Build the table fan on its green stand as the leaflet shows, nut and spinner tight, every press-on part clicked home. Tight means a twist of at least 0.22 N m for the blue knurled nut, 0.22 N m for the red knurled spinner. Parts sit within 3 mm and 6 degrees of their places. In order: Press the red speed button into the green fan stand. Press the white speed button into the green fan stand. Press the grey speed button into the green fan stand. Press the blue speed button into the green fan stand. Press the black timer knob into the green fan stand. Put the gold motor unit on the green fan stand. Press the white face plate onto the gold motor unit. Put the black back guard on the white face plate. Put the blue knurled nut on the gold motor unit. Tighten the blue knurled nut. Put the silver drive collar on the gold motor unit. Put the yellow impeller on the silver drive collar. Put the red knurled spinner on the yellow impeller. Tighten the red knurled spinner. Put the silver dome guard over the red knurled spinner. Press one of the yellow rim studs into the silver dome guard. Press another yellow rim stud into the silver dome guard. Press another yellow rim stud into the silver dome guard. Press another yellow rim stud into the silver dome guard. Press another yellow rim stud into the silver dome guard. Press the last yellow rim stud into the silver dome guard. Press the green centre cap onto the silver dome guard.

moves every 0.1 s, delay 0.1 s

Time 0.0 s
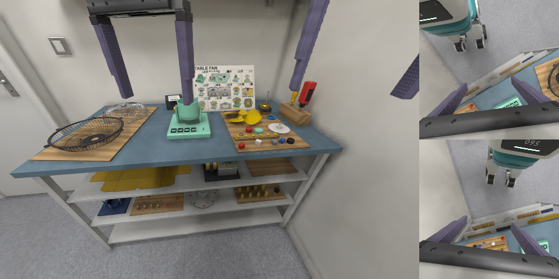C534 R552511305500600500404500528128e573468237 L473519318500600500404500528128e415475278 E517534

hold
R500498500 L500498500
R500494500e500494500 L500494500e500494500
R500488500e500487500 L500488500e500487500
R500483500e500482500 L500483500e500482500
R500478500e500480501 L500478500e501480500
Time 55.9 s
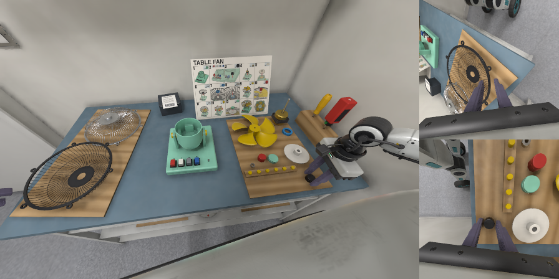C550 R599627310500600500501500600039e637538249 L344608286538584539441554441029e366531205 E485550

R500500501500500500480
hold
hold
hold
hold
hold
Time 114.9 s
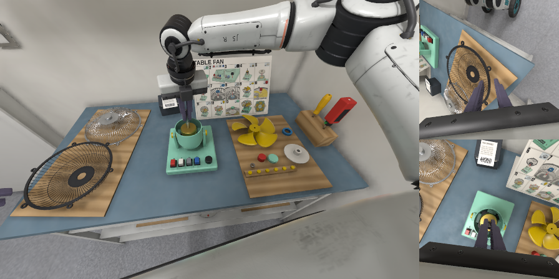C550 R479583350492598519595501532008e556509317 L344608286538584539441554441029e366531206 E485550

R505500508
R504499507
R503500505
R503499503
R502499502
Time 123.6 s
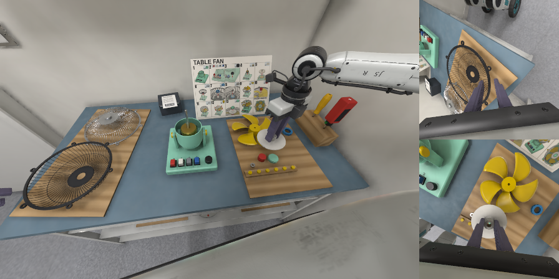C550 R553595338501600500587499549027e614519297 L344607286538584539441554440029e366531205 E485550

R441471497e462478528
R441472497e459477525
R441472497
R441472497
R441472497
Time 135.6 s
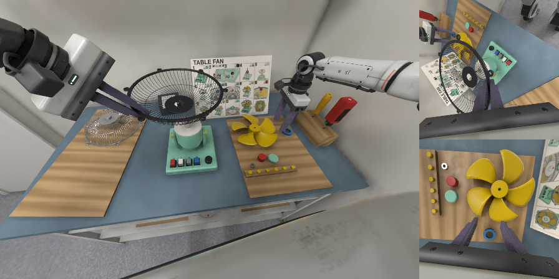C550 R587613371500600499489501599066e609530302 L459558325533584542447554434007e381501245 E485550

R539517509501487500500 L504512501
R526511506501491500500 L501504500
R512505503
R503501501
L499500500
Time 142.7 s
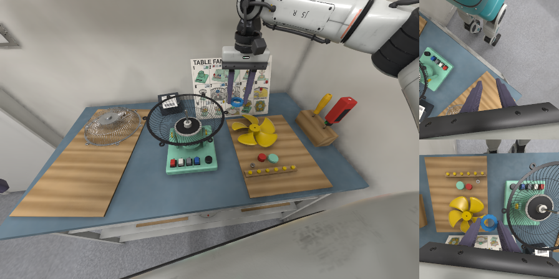C550 R519571361501600500400501491047e578512316 L409554266501600501443502418040e368512206 E485550

R440482490500470501500 L497501497
R439484490500470501500
R439487491500470500500
R440493491501470500500
R444500491501472501500
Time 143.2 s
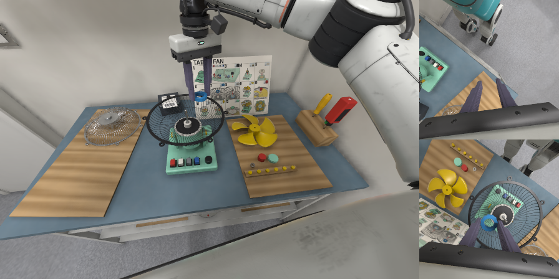C550 R488564356501600499418500442047e554510317 L408554265500600500443500418040e368513206 E485550

R463510494501481501500
R483517498501491501500
R495513500
R500505500500500500500
R500500501
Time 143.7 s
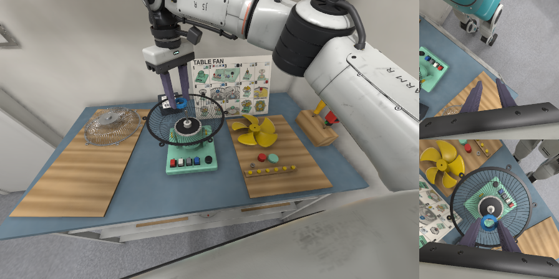C550 R474569353500600500435500424047e538513315 L408554265500600500443500418040e368513206 E485550

hold
hold
hold
R508504492
R515510484
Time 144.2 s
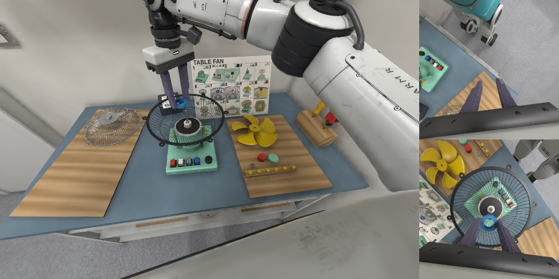C550 R476569352500600501435501424047e541513316 L408554265500600500443500418040e368513206 E485550

R513521487e525504506
R506531493
R501532497
R500526500
R500515500
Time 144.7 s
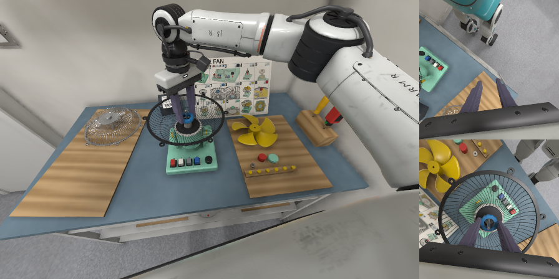C550 R479582348500600500435500424047e548517318 L408554265500600500443500418040e368513206 E485550

R500507500
R500504500
R500505500
R500506500
R500506500500504500500
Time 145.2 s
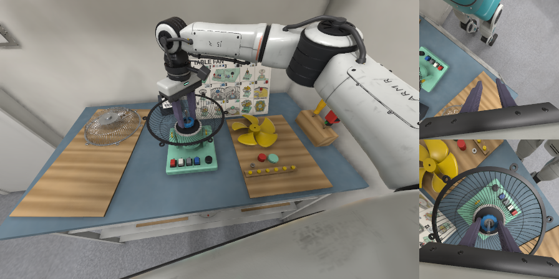C550 R479587348500600500435500424047e548519319 L408554265500600500443500418040e368513206 E485550

R500504500500524500500
R500502500500545500500
R500502500500555500500
R500502499500557500500
R500502499500557500500
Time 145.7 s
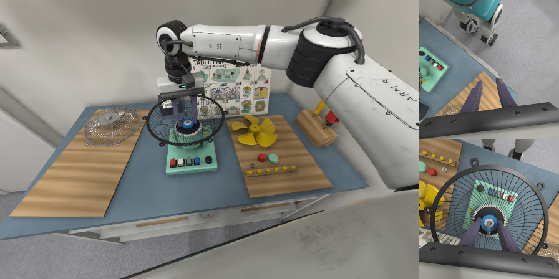C550 R479588348500600500400500493047e548519319 L408554265500600500443500418040e368513206 E485550

R500502499500557500500
R500502499500557500500
R500502499500557500500e499494499
R499502500500558500500
R499502500500558500500
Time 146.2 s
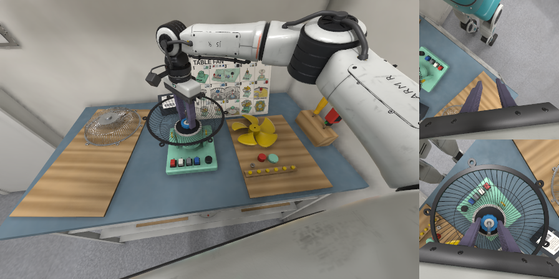C550 R479588348501600500448500585047e547517318 L408554265500600500443500418040e368513206 E485550

R499502500500557500500
R499502500500557500500
R499502500500557500500
R499502500500557500500e499493498
R499502500500557500500
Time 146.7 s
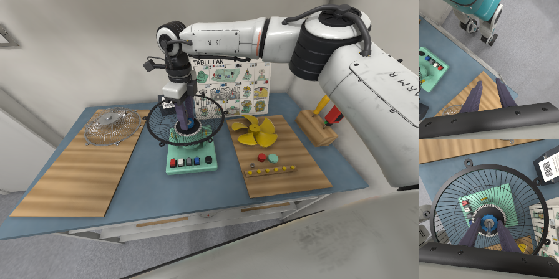C550 R479588348500600499551500586047e547514318 L408554265500600500443500418040e368513206 E485550

R499502500500557500500
R499502501500558500500
R499502501500558500500
R500502501500557500500
R500502501500557500500
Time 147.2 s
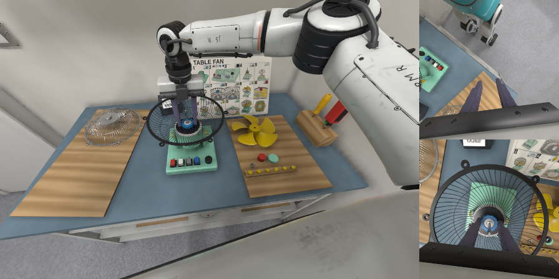C550 R479588348500600499600500506047e547512317 L408554265500600500443500418040e368513206 E485550

R500502501500557500500e497491497 L500500501
R500502501500557500500
R500502501500558500500
R500502501500558500500
R500502500500557500500
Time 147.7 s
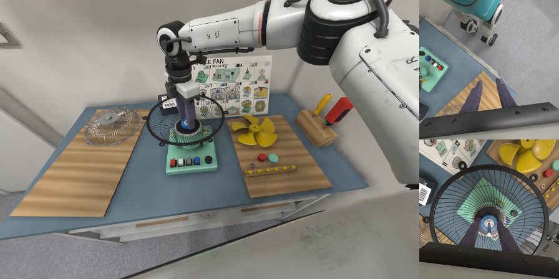C550 R479588348499600500551500414047e546508316 L408554265500600500443500418040e368512206 E485550

R500502500500553500500
R500502500500533500500
R500502500500512500500
hold
hold
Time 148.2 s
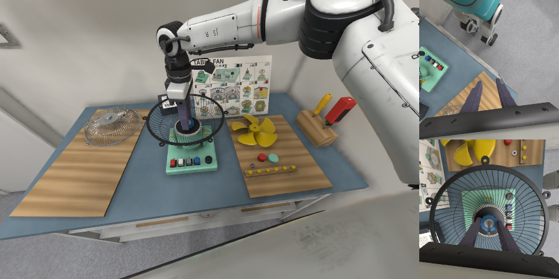C550 R479588348500600500492500400047e544505314 L408554265500600500443500418040e368512206 E485550

R500500500
hold
hold
hold
R500500500500500500513
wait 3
R500500500500498500500
